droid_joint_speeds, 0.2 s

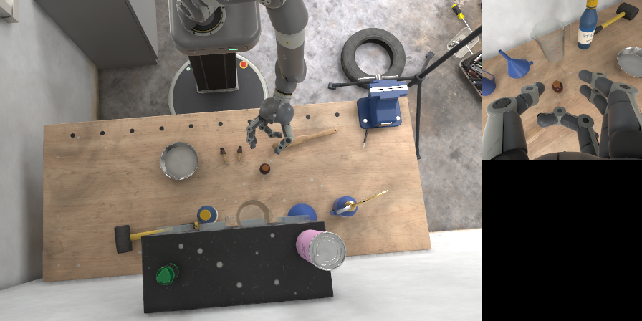R joints -45 33 5 139 -116 57 -107, 468 182 192, 69 -29 -67, -48 -87 -13, 66, tips 0 -45 176, 30 39 178, 0 45 178, -30 -27 132. Torso joints 950. Camera 719 64 1436, -16 2 -99, 8 100 0

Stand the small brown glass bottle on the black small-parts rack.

[-0.09, 0.48, -0.19, -0.01, -0.87, 0.09, 0.21, 0.56, 0.000, 0.000, 0.000, 0.000, 0.000, 0.000, 0.000, 0.000, 0.000, 0.000, -0.001, -0.013, 0.000]
